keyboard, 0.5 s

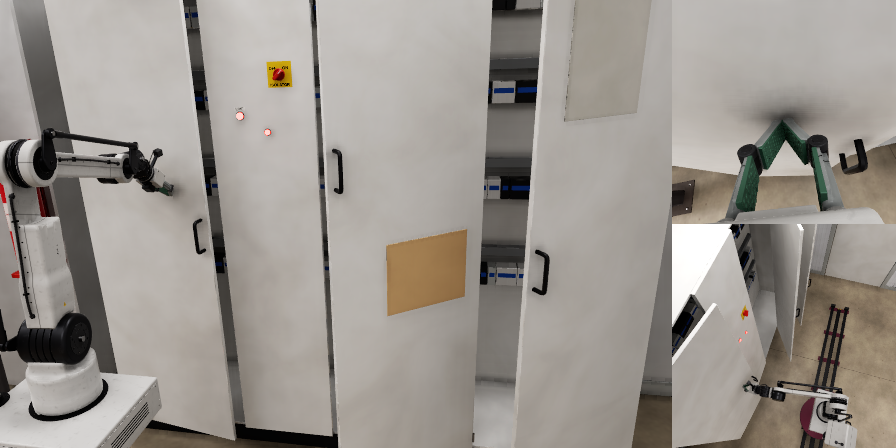R -643 481 1922, 21 63 75, 96 0 -27, 0. Base. Camera 1695, -1 31 95, 100 4 0

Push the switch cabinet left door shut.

> d17 r1 w47 q2
